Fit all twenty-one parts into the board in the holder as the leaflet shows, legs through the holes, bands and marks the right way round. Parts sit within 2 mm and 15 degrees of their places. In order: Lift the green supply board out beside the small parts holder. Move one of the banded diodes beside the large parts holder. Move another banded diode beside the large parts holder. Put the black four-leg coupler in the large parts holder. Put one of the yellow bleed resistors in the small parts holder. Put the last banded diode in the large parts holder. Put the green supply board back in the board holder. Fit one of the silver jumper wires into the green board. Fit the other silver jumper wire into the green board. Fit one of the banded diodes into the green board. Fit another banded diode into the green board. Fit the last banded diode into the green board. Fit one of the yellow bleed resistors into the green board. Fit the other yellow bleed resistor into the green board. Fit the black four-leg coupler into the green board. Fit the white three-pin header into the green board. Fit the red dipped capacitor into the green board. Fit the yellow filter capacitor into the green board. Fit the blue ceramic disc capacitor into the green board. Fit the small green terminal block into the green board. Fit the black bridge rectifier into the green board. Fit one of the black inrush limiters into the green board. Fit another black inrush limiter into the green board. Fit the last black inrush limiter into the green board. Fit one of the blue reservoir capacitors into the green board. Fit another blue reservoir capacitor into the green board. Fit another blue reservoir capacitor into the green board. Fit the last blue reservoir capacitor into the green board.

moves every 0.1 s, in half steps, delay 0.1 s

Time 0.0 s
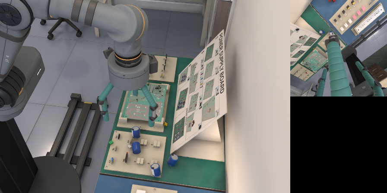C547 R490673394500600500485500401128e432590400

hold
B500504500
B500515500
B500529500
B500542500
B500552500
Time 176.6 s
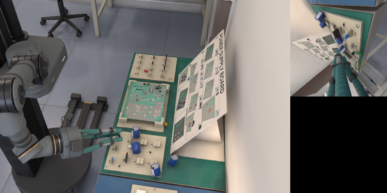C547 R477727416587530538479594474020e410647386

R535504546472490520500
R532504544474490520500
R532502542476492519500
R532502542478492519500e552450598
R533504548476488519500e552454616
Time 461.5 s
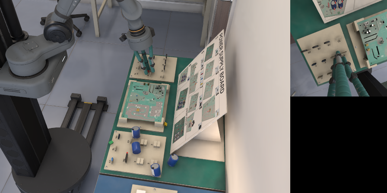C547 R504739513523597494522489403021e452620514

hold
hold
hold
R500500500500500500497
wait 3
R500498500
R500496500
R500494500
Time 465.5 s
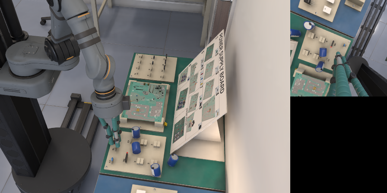C547 R475730409510597479443488419015e442616457

R500522500500502500500
R500516502
R500508500
hold
hold
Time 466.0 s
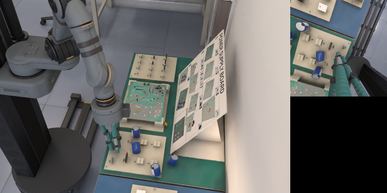C547 R474736407510597478441488420015e444618454

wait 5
R500502500
hold
hold
hold
hold
R502500500500500502505
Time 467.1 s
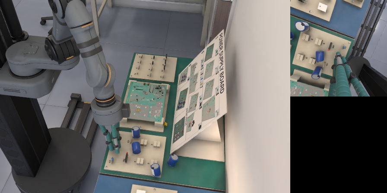C547 R474736408510597478441488420015e444618454

hold
hold
hold
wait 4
R500498500
R500494500
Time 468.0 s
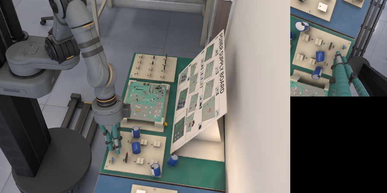C547 R474736408509597478441487420020e445619454

R500492500
R500490500
R500488500500500498500
R500486500501500496500
R500490502507502491500
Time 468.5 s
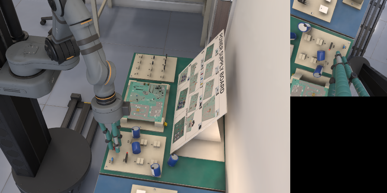C547 R474733408510597478441488420020e443617455

R500494502510504484500
R500494500511504480500
R498494500515504478508
R498494500519506473500e467496466
R498494500520506471500
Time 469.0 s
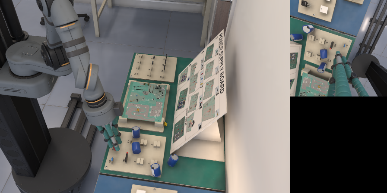C547 R474731408525596488437507422022e437615450

R500494500520506469500
R500496498520506471500
R498498498520506471500
R498498500520506471500
R498496500522506473500
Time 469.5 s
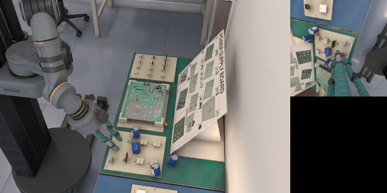C547 R474730408550587504438539431028e429616438

R496496501522504473500
R496498499522504473500
R496498499522504473500
R496498501523504475500
R496498501523504475500
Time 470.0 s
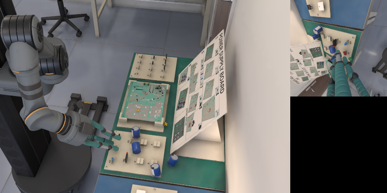C547 R473729408570569518449567446028e420623420

R496498501525504474500
R496498499525504474500
R496498499525502474500
R496500501525502474500
R496504501523502477500
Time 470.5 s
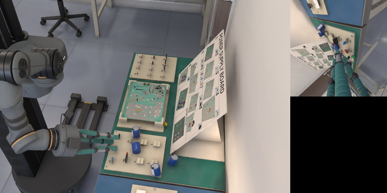C547 R472729408585544530466588466028e410636401

R496506501523500477500
R496506501521500477500
R496508499519500479500
R498508500520500483500
R498510500518500485500
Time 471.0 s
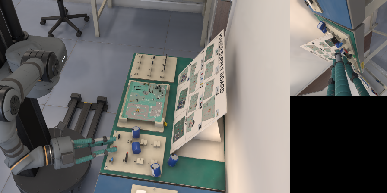C547 R471730408591519536486598486028e403656387

R498512500514498486500
R498512500511498488500
R500514500509500491500
R500514500507500493500
R500516500
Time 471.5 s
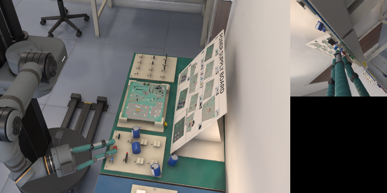C547 R471734408592504539497600498028e402671382

R500514500
R500508500
hold
hold
hold
hold
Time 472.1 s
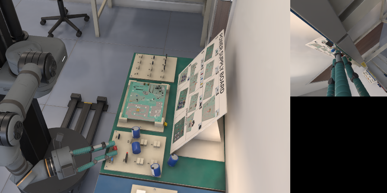C547 R471736408592503539497600499028e402675381

R500502500
R502506500500502502500
R502506500
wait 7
R500500500500498500500
R500500500502496498500
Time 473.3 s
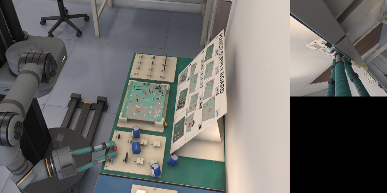C547 R471737408592504538496600499028e402675381

hold
hold
hold
R500500500500500500491
hold
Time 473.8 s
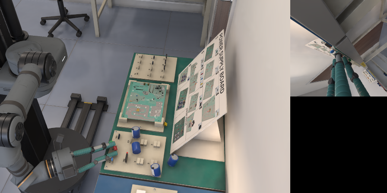C547 R471737408592502540497600500028e402676381

hold
hold
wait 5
R500498500
R500496500
R500494500
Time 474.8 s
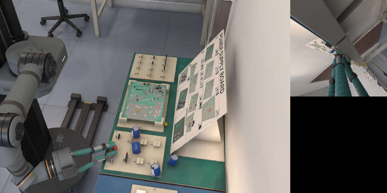C547 R471737408592502540497600500021e402676381

R500492500
R500490500
R500486502503500504500
R500480502505500507500
R501474504508500511500
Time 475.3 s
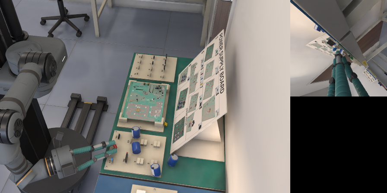C547 R471734408592504540495600501021e402672381

R503470506510500515500
R506470511513502518500
R508474515515502522500
R511482519518504528500
R513488522518506530500
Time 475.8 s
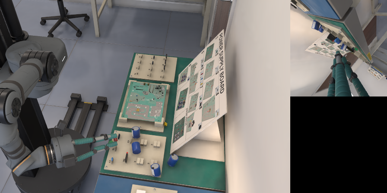C547 R472726411591516539477597513021e404657386

R516494526518506528500
R516498526518506530500
R516502526518508530500
R516502528518510528500
R516502530518510528500
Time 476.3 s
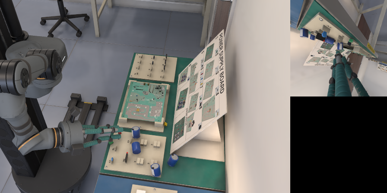C547 R476725418586536537452582531021e411641397

R516502530516512530500
R516504530516512530500
R517502532516514528500e535460564
R518502532514516528500e538462573
R518502532514516528500e538464573
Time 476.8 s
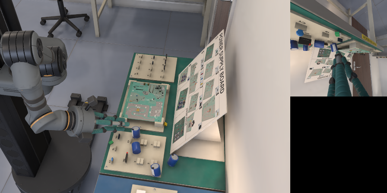C547 R480726426577554533437560549021e420629411

R518502532514516528500e536468574
R516502530514518528500e533468578
R517502532514520528500e533474580
R517502534512520529500e533476578
R518502532512520527500e529480577
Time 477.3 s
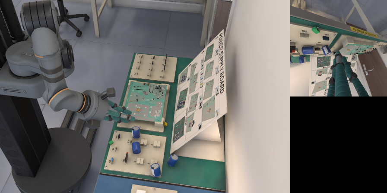C547 R485727435566570529434535566021e430620432

R518502530510522527500e526484575
R517502532510524527500e524484573
R517502532510524527500e522488570
R517502532508524527500e519492566
R517502532506524525500e519492564
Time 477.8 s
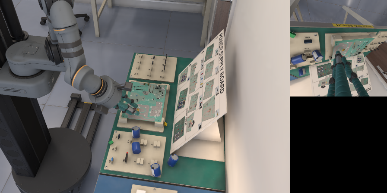C547 R489727444551583523443512581021e437616453

R517500532506526525500e518494558
R516500530506528525500e517496548
R516502528505528524500
R514502528503528524500
R514500530501528524500
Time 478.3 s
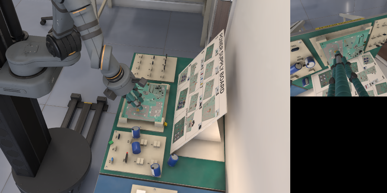C547 R494728453535592516464497593021e441614467

R516500528501530524500
R514502526501530522500
R511502525499530520500
R511500523499528520500
R509500519497526519500
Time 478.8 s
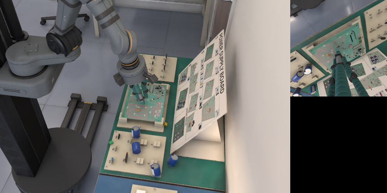C547 R497728460517598508491493599021e447615477

R508502513496524517500
R506500511496520515500
R503500508498518512500
R501500506497516508500
R501500504499508504500
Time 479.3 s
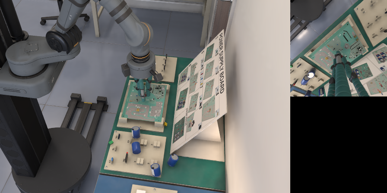C547 R499728464504600503511497599021e453618481

R500500502500502502500
hold
hold
R500504500498502502500
R500506500499506504500
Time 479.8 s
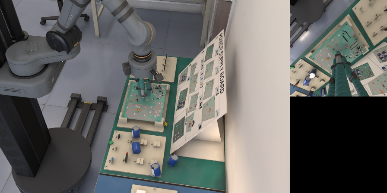C547 R499728464502600502514498599021e454618481

R500510502
R500514500
hold
hold
hold
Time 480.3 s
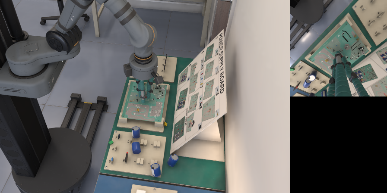C547 R499730464501600502516498599021e456620481

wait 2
R500504500500502498500
R500506500499502496500
R500504500
R500502500
R500502500
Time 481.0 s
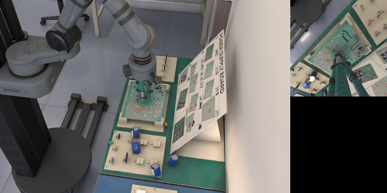C547 R499731464503600501517498599021e455619481

R500502500
hold
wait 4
R500500500500500498500
hold
R500500500500502498500
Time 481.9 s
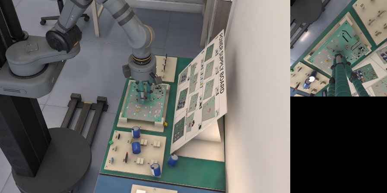C547 R499732464503600501517498599021e455619481

hold
hold
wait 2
R500500500500498500500
hold
R500502500500498498500
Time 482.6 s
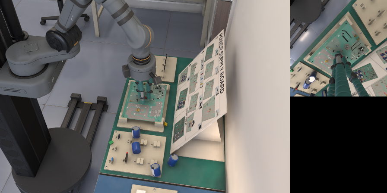C547 R499732464504600501517498599021e455619481

hold
R500502502
R500504502
R500500500
hold
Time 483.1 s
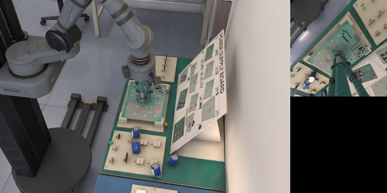C547 R499732464505600501516498599021e455619481

hold
hold
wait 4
R500500500500500502500
hold
R500502500
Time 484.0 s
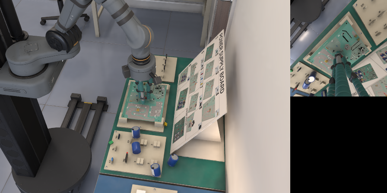C547 R499732464504600501516498599021e455619481

R500502500
R500502500
R500504500
R500504500
hold
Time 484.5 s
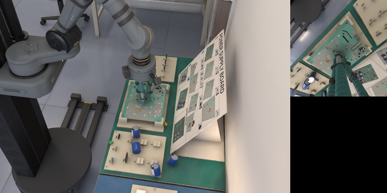C547 R499733464504600501517498599021e456619481

R500502500
hold
hold
hold
R500500500500500500504
hold
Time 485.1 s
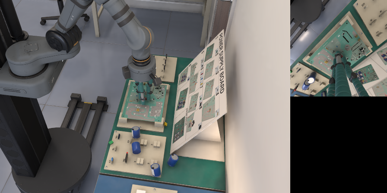C547 R499733464504600501517498599021e456620481

hold
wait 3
R500498500
R500494500
R500492500
R500490500
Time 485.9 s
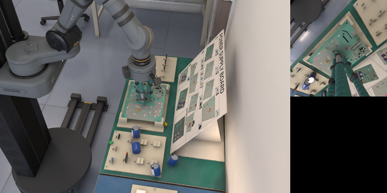C547 R499732464504600501517498599025e455619481

R500488500500498500500
R500488500500494500500
R502492500500488500500
R504496497500482500500
R506500497500474500500
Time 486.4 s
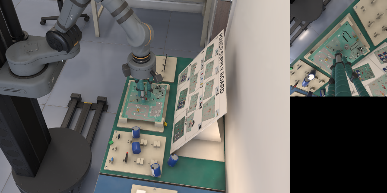C547 R499730464504600501512498599025e454618482

R506500497498470500500
R508498497498468500500
R512498496498464500500
R513500494498464500500
R514500496498464500475
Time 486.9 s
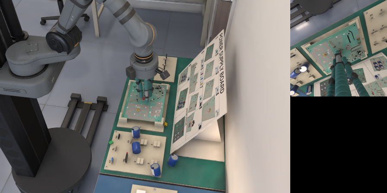C547 R501729463503600501483499598025e456619480

R514500496500464500500
R513500494500464500500
R515500494498464500500
R515500494498464498500
R516500496500464500500
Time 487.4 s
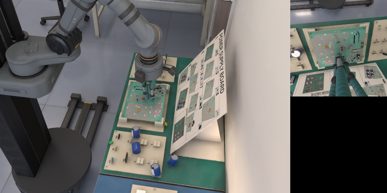C547 R505729462503600501450500586003e459620478

R515500494500464500500
R515500494498464500500
R515500494498464500500
R515498494500464500500
R515500494500464500500
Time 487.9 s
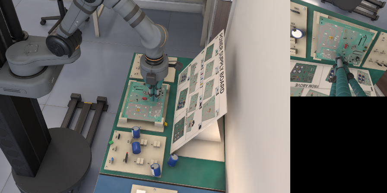C547 R510729460502600501423501564002e462622476

R515500494500464498500
R516500496498464500500
R515500494498464500500
R517500494500464500500
R517500494500464500500
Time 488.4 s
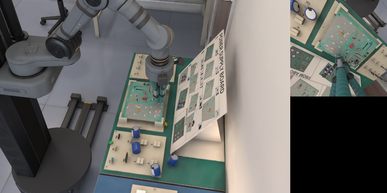C547 R514729459501600500406501533002e465624473

R515500494500464500500
R515500494500464500500
R515500494500464500500
R515500494498464500500
R515500494498464500500
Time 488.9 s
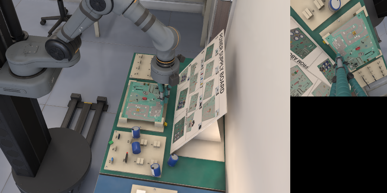C547 R518729457501600501400501499002e468626471

R515500494500466500500
R513502494500464500500
R513504494500464500500
R514504496500464500500
R514506496500464500500
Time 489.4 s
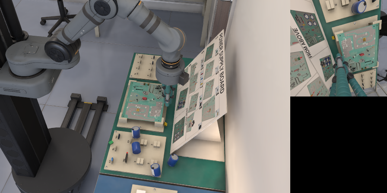C547 R522730456500600500407500464002e471628469

R513506494500466500500
R511508494500468500500
R510508497500470500500
R508510497500472500500
R506512499500474500500
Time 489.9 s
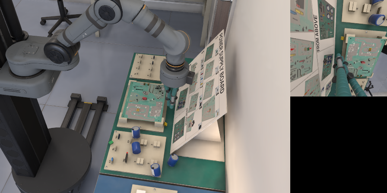C547 R526732455499600500423500436002e474631467

R504512499500478500500
R502512498500482500500
R502516498500488500500
R500520500
R500514502500498500500
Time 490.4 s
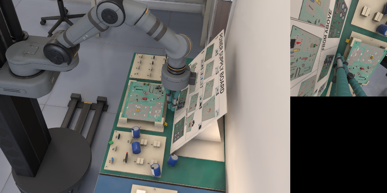C547 R527735454499600500437500423002e476634466

hold
R500500500
hold
hold
R500506500
R500512500
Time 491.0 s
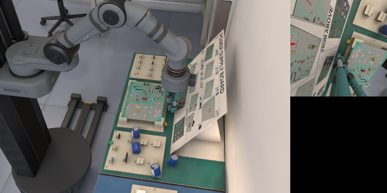C547 R527737454499600500437500422002e477634466

R500510500
hold
hold
hold
R504502499
R508502499
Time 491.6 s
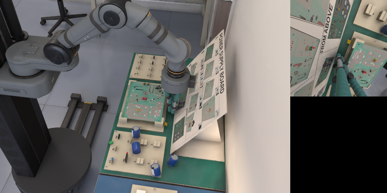C547 R527739454499600500437500422002e477635465

R510502499500500498500
R512502498
R514504498
R514506498
R514508498
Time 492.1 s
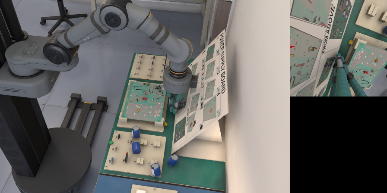C547 R529739454500600500437500422002e479636465

R514508498
R502502500
hold
hold
hold
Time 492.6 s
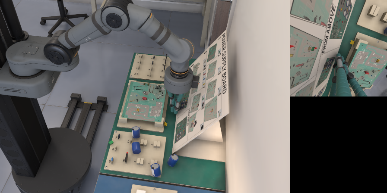C547 R529739454500600500437500422002e479637465

hold
hold
R498498500
R496496501
R494492501
R494488501
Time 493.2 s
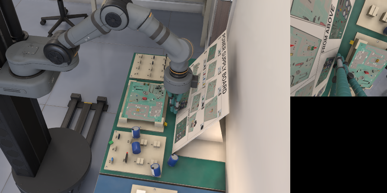C547 R529738454500600500437500422002e478636465

R498482500500498500500
R500480498500494502500
R497482496500488502500
R497486494500482500520
R495488491500476500500
